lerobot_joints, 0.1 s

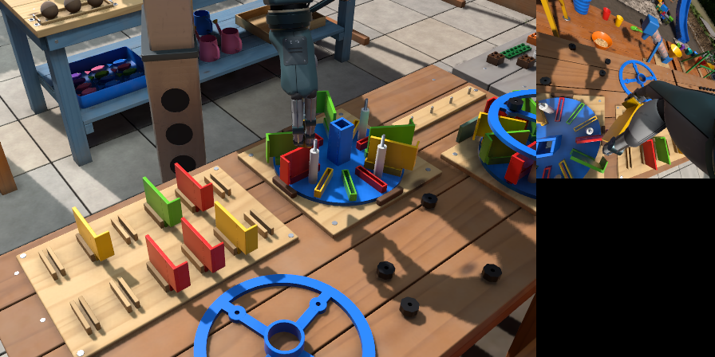R joints 88 31 114 14 13, 104 -492 188, 12 28 -95, -14 -95 -29, 87, tips 15 -3 125, 21 99 125, 4 98 125. Torso joints 724. Base. Camera -77 -1231 680, 13 76 -64, 99 -16 0
{"j1.pos": 87.6, "j2.pos": 31.3, "j3.pos": 114.3, "j4.pos": 14.0, "j5.pos": 13.1, "grip.pos": 90, "thumb_x.pos": 15.3, "thumb_y.pos": -2.7, "thumb_z.pos": 125.0, "index_x.pos": 20.7, "index_y.pos": 99.3, "index_z.pos": 125.4, "middle_x.pos": 4.2, "middle_y.pos": 98.5, "middle_z.pos": 125.4, "t1.pos": 723.8, "forward.pos": 0.0, "left.pos": 0.0, "turn_left.pos": 0.0}

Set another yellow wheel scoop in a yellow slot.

{"j1.pos": 87.7, "j2.pos": 31.3, "j3.pos": 114.3, "j4.pos": 14.0, "j5.pos": 13.1, "grip.pos": 74, "thumb_x.pos": 16.3, "thumb_y.pos": 14.8, "thumb_z.pos": 126.9, "index_x.pos": 20.1, "index_y.pos": 84.6, "index_z.pos": 127.0, "middle_x.pos": 4.3, "middle_y.pos": 93.0, "middle_z.pos": 125.6, "t1.pos": 723.8, "forward.pos": 42.0, "left.pos": -0.9, "turn_left.pos": -2.7}
